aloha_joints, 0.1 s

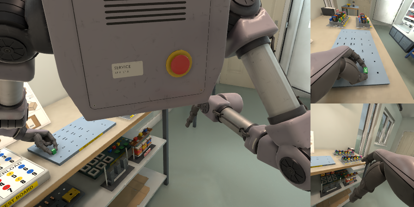R joints -46 11 139 17 -26 17, 316 -239 211, 45 38 -81, 89 -17 42, 96, tips 15 -12 123, 26 105 124, 5 106 125, -16 106 122, -40 102 103. L joints 34 20 36 63 -81 -47, 488 319 32, -42 -45 -79, -83 54 13, 5, tips 14 -33 124, 22 -60 126, 5 -45 64, -12 -43 56, -28 -40 52. Torso joints 641. Base. Camera -447 89 655, 87 -23 -44, -27 -96 -3
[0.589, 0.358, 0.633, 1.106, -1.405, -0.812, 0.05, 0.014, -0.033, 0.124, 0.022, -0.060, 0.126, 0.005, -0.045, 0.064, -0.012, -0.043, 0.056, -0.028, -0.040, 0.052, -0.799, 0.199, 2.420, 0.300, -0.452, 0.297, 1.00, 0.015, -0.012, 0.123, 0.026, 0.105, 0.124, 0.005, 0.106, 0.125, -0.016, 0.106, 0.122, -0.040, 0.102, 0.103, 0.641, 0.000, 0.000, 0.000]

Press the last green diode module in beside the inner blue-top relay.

[0.588, 0.357, 0.637, 1.105, -1.405, -0.811, 0.00, 0.017, -0.042, 0.122, 0.022, -0.051, 0.123, 0.005, -0.045, 0.064, -0.012, -0.043, 0.057, -0.028, -0.040, 0.052, -0.799, 0.200, 2.420, 0.300, -0.452, 0.297, 1.00, 0.015, -0.012, 0.123, 0.026, 0.105, 0.124, 0.005, 0.106, 0.125, -0.016, 0.106, 0.122, -0.040, 0.102, 0.103, 0.641, 0.000, 0.000, 0.000]
